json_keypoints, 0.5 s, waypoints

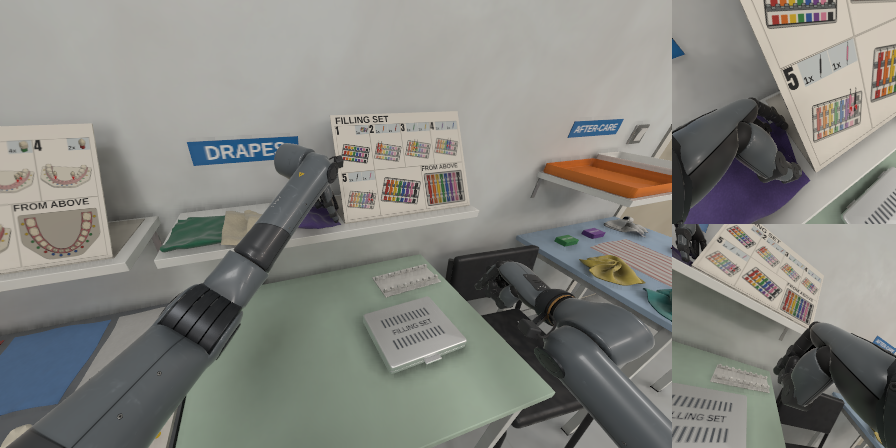R 566 -344 1041, 56 20 -80, 82 -3 57, 0, tips 24 43 81, 23 47 124, 6 44 75, -13 40 67. L 776 8 1127, 0 -40 -92, -99 -10 5, 37, tips 17 -12 125, 27 -88 126, 6 -44 70, -13 -40 61. Base. Head 0 30. Camera 140 0 1453, 87 0 -50, 0 -100 0
{"right": {"points": [498.7, -368.2, 1136.6, 558.0, -343.3, 1034.8, 574.4, -343.9, 1046.2], "thumb": [23.5, 43.1, 80.8], "index": [23.5, 46.8, 123.6], "middle": [5.6, 44.0, 75.2], "ring": [-13.1, 40.5, 67.2]}, "left": {"points": [776.5, 56.0, 1237.4, 747.6, 5.0, 1128.8, 804.3, 10.9, 1126.0], "thumb": [17.3, -12.5, 124.5], "index": [27.3, -88.2, 125.7], "middle": [5.6, -44.0, 69.9], "ring": [-13.2, -40.4, 61.5]}, "base": [0.0, 0.0, 0.000], "head": [0.001, 0.522]}

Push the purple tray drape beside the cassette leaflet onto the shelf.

{"right": {"points": [499.3, -368.2, 1136.4, 558.5, -343.3, 1034.5, 574.9, -343.9, 1045.9], "thumb": [23.4, 44.0, 80.8], "index": [23.4, 47.7, 123.6], "middle": [5.6, 43.9, 75.4], "ring": [-12.9, 40.1, 67.9]}, "left": {"points": [776.2, 56.7, 1234.8, 735.8, 4.7, 1127.3, 812.7, 12.7, 1122.5], "thumb": [17.1, 4.1, 123.9], "index": [28.5, -96.7, 124.7], "middle": [5.6, -43.9, 74.4], "ring": [-13.2, -40.4, 66.4]}}
